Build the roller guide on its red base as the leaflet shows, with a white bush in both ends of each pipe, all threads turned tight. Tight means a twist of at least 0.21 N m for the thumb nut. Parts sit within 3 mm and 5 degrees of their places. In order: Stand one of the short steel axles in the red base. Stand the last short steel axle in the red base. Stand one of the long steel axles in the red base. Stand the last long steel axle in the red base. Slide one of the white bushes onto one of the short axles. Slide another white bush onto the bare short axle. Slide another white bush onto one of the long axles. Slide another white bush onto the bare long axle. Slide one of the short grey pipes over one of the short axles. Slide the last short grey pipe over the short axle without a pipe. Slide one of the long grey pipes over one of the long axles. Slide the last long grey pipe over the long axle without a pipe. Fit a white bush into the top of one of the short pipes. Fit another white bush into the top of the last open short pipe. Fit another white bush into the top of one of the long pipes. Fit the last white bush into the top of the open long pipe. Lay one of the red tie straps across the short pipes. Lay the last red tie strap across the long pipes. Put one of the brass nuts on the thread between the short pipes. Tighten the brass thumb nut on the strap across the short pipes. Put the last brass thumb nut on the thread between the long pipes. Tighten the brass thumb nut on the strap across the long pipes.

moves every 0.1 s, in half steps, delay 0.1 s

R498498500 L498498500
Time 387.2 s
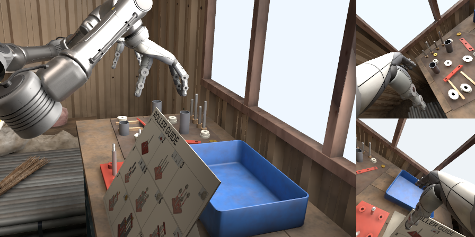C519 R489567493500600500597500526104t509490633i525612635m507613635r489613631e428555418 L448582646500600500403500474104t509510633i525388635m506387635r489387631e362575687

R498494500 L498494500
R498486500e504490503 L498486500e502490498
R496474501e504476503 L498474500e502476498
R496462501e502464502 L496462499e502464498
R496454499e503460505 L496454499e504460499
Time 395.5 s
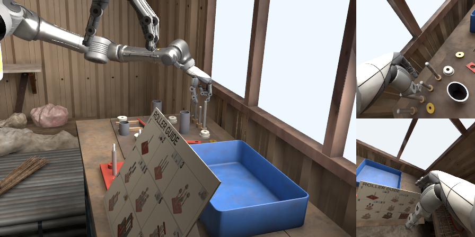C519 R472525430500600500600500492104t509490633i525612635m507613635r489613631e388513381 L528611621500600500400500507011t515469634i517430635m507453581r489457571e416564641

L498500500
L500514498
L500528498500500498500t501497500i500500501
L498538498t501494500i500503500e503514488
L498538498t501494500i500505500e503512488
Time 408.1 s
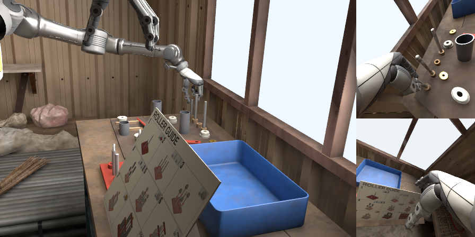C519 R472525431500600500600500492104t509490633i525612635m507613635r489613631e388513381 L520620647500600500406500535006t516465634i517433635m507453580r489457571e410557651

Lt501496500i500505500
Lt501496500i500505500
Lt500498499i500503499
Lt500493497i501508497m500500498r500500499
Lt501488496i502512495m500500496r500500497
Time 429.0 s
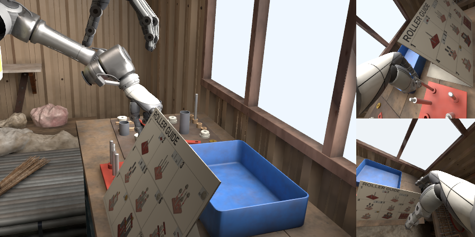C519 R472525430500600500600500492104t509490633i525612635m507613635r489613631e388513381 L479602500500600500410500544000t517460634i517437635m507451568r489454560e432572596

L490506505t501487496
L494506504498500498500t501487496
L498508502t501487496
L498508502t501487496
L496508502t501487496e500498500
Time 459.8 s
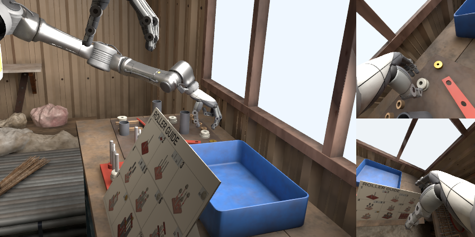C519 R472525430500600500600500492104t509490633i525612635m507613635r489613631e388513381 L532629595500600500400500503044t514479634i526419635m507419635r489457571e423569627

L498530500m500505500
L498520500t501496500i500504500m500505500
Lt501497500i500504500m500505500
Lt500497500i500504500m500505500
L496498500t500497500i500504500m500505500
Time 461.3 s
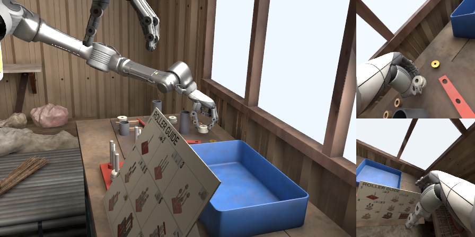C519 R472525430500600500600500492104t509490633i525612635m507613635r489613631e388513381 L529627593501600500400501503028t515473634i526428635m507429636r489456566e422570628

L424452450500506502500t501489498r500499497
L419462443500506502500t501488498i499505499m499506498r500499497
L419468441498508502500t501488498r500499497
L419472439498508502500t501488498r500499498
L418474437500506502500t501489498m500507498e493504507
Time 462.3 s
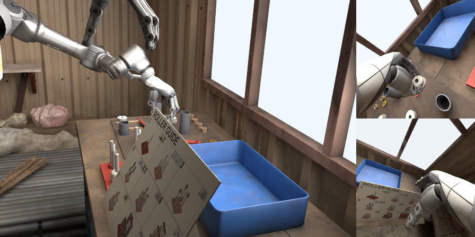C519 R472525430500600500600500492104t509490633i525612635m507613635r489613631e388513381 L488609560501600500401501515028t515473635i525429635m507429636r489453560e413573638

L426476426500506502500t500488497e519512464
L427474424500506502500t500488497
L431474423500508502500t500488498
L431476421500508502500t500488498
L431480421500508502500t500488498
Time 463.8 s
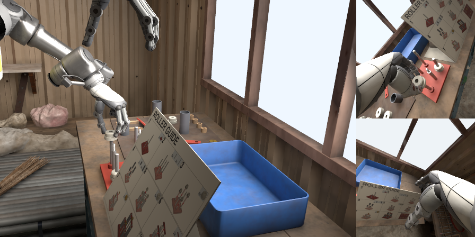C519 R472525430500600500600500492104t509490633i525612635m507613635r489613631e388513381 L451607517500600500404500528028t515473634i525429635m507429636r489453560e422584608

Lt500488497
L498502504t499488497
L500508504t499488497
L500508502t499488497
L498508500500500498500t499488497
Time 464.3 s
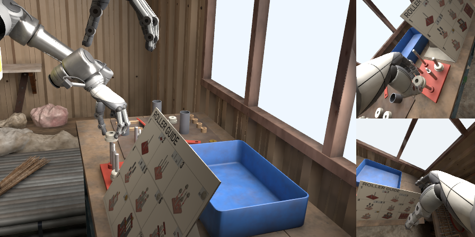C519 R472525430500600500600500492104t509490633i525612635m507613635r489613631e388513381 L452608517500600500404500528028t515473634i525429635m507429636r489453560e421584609

L496508500t499488497
L498506502t499488497
L498506502t499488497
L498506502t499488497
Lt499488497
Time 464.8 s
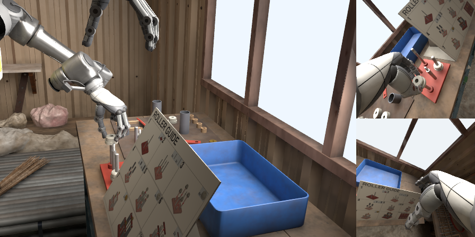C519 R472525430500600500600500492104t509490633i525612635m507613635r489613631e388513381 L452611517500600500404500528028t515473634i525429635m507429636r489453560e420586609

L498500502t499488497
Lt499489497
Lt499489497
L498500502t499488498
L498514502t499488498
L498532502t499488498i500504499
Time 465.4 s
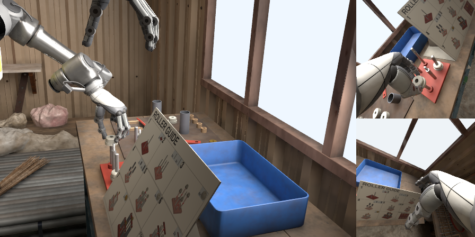C519 R472525430500600500600500492104t509490633i525612635m507613635r489613631e388513381 L452612517501600500404500528028t515473634i525429635m507429636r489453560e420586609

L498556502t499488497e482516505
L496572502t499488497e479520508
L498562502t498488497
L498544502t499491498i499503499m500505498
L496522502500500500500t500497500i500501500m500502500
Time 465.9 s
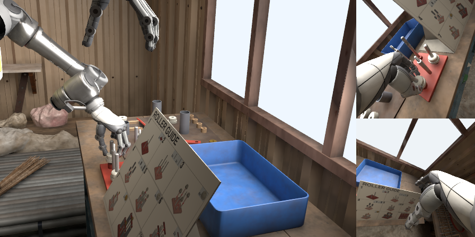C519 R472525430500600500600500492104t509490633i525612635m507613635r489613631e388513381 L452627517500600501404500528028t515473634i526429635m507429636r489453560e415591611

L498508502t500501500i500499500m500499500
L498500502
Li500499500m500499500
Lt500501500i500499500m500499500
Lt500503500i500497500m500497500
Lt499507500i500493500m500491500r500501503
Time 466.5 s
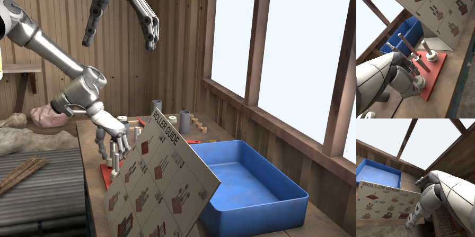C519 R472525430500600500600500492104t509490633i525612635m507613635r489613631e388513381 L452629517500600501404500528032t514475634i526427635m507427636r489453560e414592611

Lt499505500i500493500r500501506
Lt500502500m500495499r500501506
Lr500501506
L498488502r500502505
L498472502r500502504
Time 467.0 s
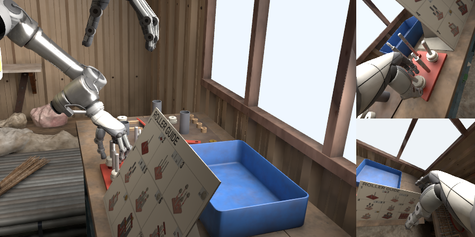C519 R472525430500600500600500492104t509490633i525612635m507613635r489613631e388513381 L452629517500600501404500528044t514480634i526420635m507419635r489455568e414592611

L498448502
L498426504e528470494
L501414516500496500500e530464501
L505412534500492500500e525464512
L509426557500488500500e513468531
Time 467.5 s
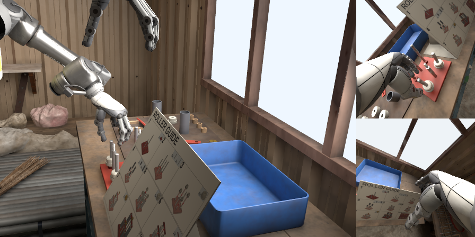C519 R472525430500600500600500492104t509490633i525612635m507613635r489613631e388513381 L452612519501600500403500526044t514480634i526419635m507419635r489457571e419587611

L515446583500484500500
L520470597500482500500
L523490602502480500500
L525504604502480502500
L527510602500480500500e460484574
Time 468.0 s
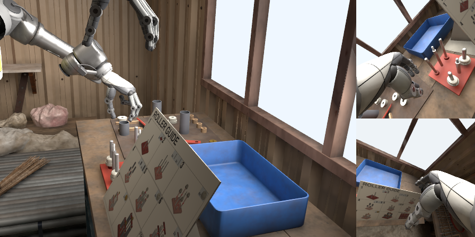C519 R472525430500600500600500492104t509490633i525612635m507613635r489613631e388513381 L457602543500600500401500510044t514480634i526419635m507419635r489457571e416581626

L528512600500480500500
L531512602500480500500
L531514602500480500500
L532514600502480498500
L534514597502480498500e466480547
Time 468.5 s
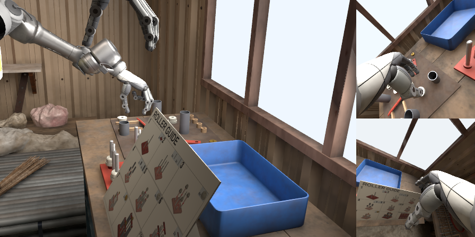C519 R472525430500600500600500492104t509490633i525612635m507613635r489613631e388513381 L466606570500600500400500492044t514480634i526419635m507419635r489457571e404577644

L538514599500478500500e469478543
L538514599500478500500e471480535
L540514597500480498500e474482528
L542514595502480498500
L544512593502480498500
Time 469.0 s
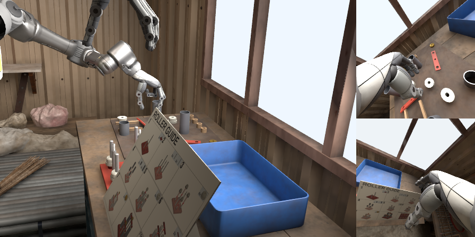C519 R472525430500600500600500492104t509490633i525612635m507613635r489613631e388513381 L479611599500600500404500471044t514480634i526419635m507419635r489457571e394571657

L544514593500480498500
L546516590500480498500
L548520590502480500500
L550524588502480500500e512492497
L547534580500482498500
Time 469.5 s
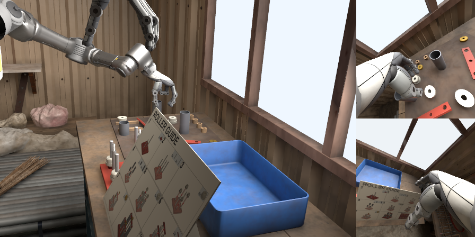C519 R472525430500600500600500492104t509490633i525612635m507613635r489613631e388513381 L490615621499600500411499455044t514480634i526419635m507419635r489457571e392570659

L540544569500484498500
L528546546502488498500
L514540521502494498500
L502526506
hold
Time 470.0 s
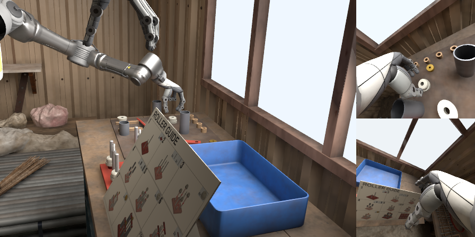C519 R472525431500600500600500492104t509490633i525612635m507613635r489613631e388513381 L499626635499600500416499446044t514480634i526419635m507419635r489457571e394572656

L498500498
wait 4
L498498498
hold
hold
L498500500
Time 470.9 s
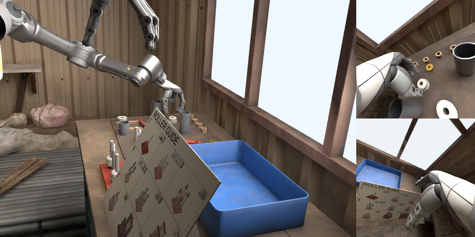C519 R472525430500600500600500492104t509490633i525612635m507613635r489613631e388513381 L499627634500600500416500446044t514480634i526419635m507419635r489457571e394573656

L498512500
L498524500t500498500i499502500m500501500
L498530500t501494500i499505500m500504500
L498530500
L496520500t501495500i500505500m500504500
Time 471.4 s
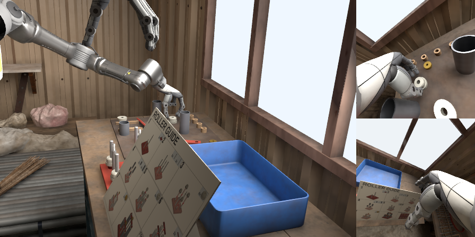C519 R472525430500600500600500492104t509490633i525612635m507613635r489613631e388513381 L499633634500600500416500446036t514475634i525424635m507422635r489457571e394576654

Lt501496500i500505500m500504500
L498500500t501496500i500505500m500504500
Lt501496500i500502500m500504500
L498498500t500501500i500499500m500501500
Lt500495499i500503500
L498496500t501490498i500506499m500503499r500500497
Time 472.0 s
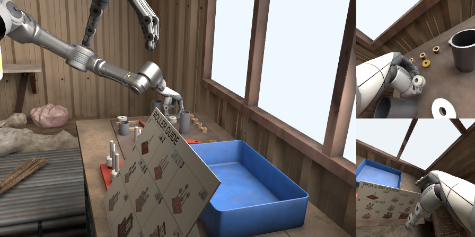C519 R472525430500600500600500492104t509490633i525612635m507613635r489613631e388513381 L499635634500600500416500446030t515473635i525427636m507426635r489457571e394576654

L498484500t501492498i500504499m500502499
L498466494t501492498i499504499m500503499r500500497
L494448472500506500500t500492498i499505499r500500497e511478507
L490438449500510500500t500492499m500504499r500500497e514476505
L488440427500514500500t500492498i499506498r500500497
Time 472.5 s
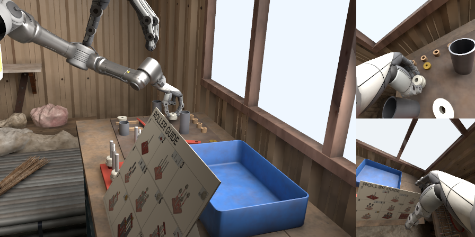C519 R472525431500600500600500492104t509490633i525612635m507613635r489613631e388513381 L498628632500600500415500447029t515471634i526427636m507426635r489457567e394574655

L486450411500518500500t501490498r500499497
L484458403500520500500t501489497i499506498m500504498r500499497
L484464401498520502500t501489497r500499497
L484468401498522502500t501489498r500499498e532498475
L484470401500522500500t501489498r500499498e534498473
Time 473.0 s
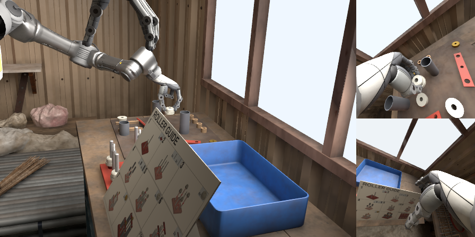C519 R472525430500600500600500492104t509490633i525612635m507613635r489613631e388513381 L495615608500600500408501461028t515471634i526428635m507427635r489456562e399572652

L484470401500520500500t501489498r500499499e537502467
L481472399498520500500t501489497m500504499r500498499e539504461
L484472401498520500500t501489497
L484470401500520500500t501489497
L481472399500522502500t500489498
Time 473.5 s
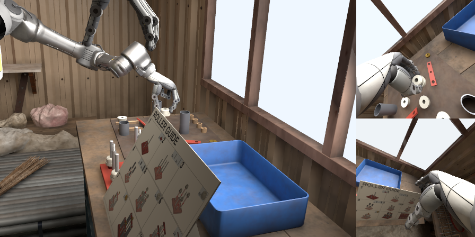C519 R472525430500600500600500492104t509490633i525612635m507613635r489613631e388513381 L491608581501600500402501480028t515471634i526428635m507427635r489453560e408573644

L481470399498522502500t500489498
L484470401498520500500t500489498e544494448
L484470401500520500500t500489497e544490446
L484470401500520500500t500489497e541492440
L482472401498520500500t500489497e539492437
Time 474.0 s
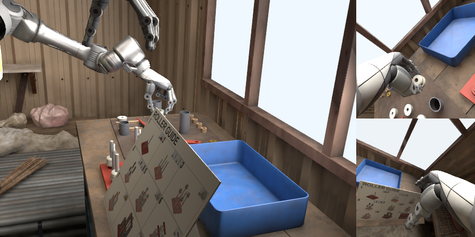C519 R472525430500600500600500492104t509490633i525612635m507613635r489613631e388513381 L487600553500600501400500500028t515471634i526428635m507427635r489453560e420572629

L482472403498520500500t500489498
L484470403498520500500t500489498
L484470401498520500500t500489498
L482474401500522500500t500489497
L482480401500522500500t500489497e528482429
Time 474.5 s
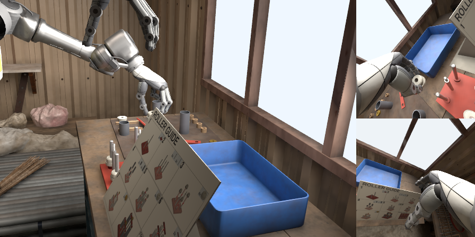C519 R472525430500600500600500492104t509490633i525612635m507613635r489613631e388513381 L483593526500600500402500518028t515471634i526428635m507427635r489453560e430570611

L484488403498520500500t500489497e522484430
L485504417498516498500t500489498e513496439
L486518435498514498500t500489498
L491528465t500489498
L495530488498504500500t500489497
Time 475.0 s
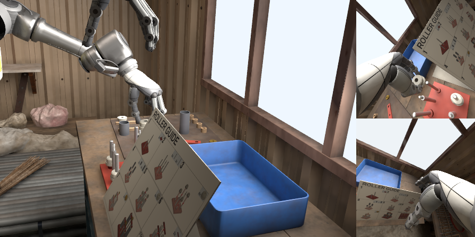C519 R472526430500600500600500492104t509490633i525612635m507613635r489613631e388513381 L479593501500600501406500535028t515471634i526428635m507427635r489453560e435567594

L498518500t500489497
L498504502t500489497
Lt500489497
Lt500489497
Lt500489498
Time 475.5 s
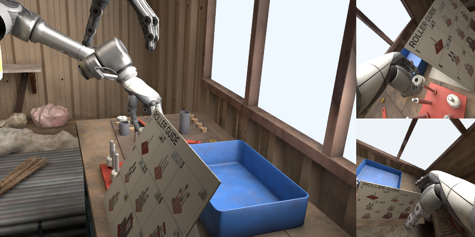C519 R472525430500600500600500492104t509490633i525612635m507613635r489613631e388513381 L478597499500600500407500537028t515471634i526428635m507427635r489453560e434569593

Lt500489498
L499498506t500489498
Lt500489497
Lt500489497
Lt500489497
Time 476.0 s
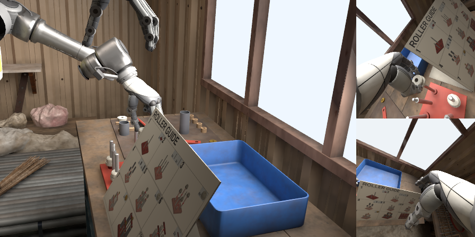C519 R472525430500600500600500492104t509490633i525612635m507613635r489613631e388513381 L479597500500600500407500537028t515471634i526428635m507427635r489453560e434570593

Lt500489497
Lt500489497
L496500504t500489498
L494504504t500489498
L494508502502500500500t500489498
L496508502t500489497
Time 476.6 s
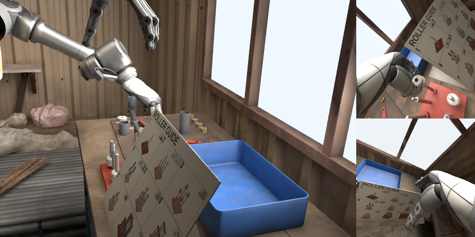C519 R472525430500600500600500492104t509490633i525612635m507613635r489613631e388513381 L478598500500600500407500537028t515471634i526428635m507427635r489453560e433570594

L498508502t500489497
L498508502t500489497
L498506502t500489497
L498506502t500489497
L498504502t500489498
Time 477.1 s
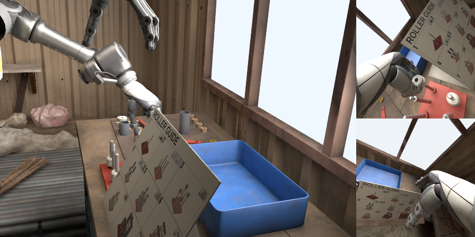C519 R472525430500600500600500492104t509490633i525612635m507613635r489613631e388513381 L478600500500600501407500537028t515471634i526428635m507427635r489453560e433571593

Lt500489498
Lt500489498
Lt500489497
Lt500489497
L496506502t500489497
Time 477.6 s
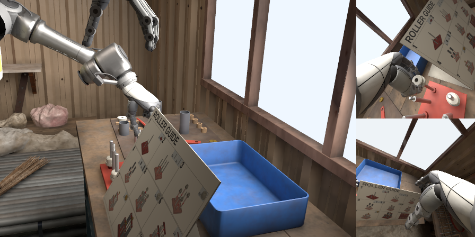C519 R472525430500600500600500492104t509490633i525612635m507613635r489613631e388513381 L478601500500600501407500537028t515471634i526428635m507427635r489453560e432572593

L498518502t500489497
L498538502t500489497
L498562502t500489498
L498578502t500489498e480532502
L496582502t500489498e480534500
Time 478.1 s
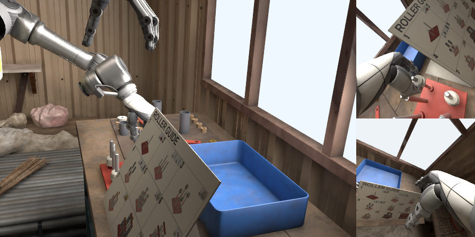C519 R472525430500600500600500492104t509490633i525612635m507613635r489613631e388513381 L478612500500600501407499537028t515471634i526428635m507427635r489453560e430576594

L496572502t500489497e480532498
L498554502t500489497e484524497
L498532502t500494498i499504499m500502499
L496514502t500499500i500501500m500501500
Lt500501500i500499500m500499500
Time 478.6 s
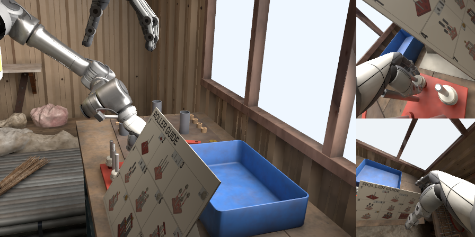C519 R472525430500600500600500492104t509490633i525612635m507613635r489613631e388513381 L478627500500600501407500537029t515472634i526427635m507426635r489453560e425583594

L498498502
Lt500501500i500499500m500498500
Li500499500
Lt499504500i500495500m500496500
Lt499506500i500493500m500494500r500502505
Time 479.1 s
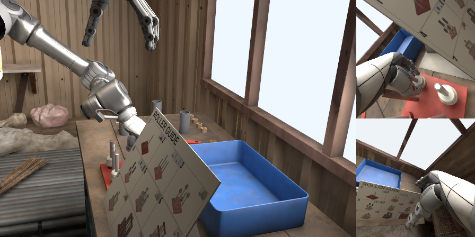C519 R472525430500600500600500492104t509490633i525612635m507613635r489613631e388513381 L478627500500600501407500537034t514474634i526425635m507424635r489453560e425583594

Lr500503507
Lm500498500r500503507
Lr500501506
L498488502
L498472502r500500503
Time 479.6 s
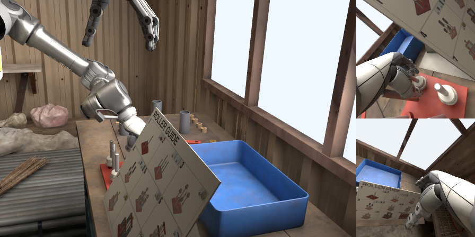C519 R472525430500600500600500492104t509490633i525612635m507613635r489613631e388513381 L478627500500600501407500537044t514479634i526419636m507419635r489456569e425583594

L498448502
L498424500
L498406502e528456500
L497402506t500499500i500501500e530450501
L496412522t500498500e523456514
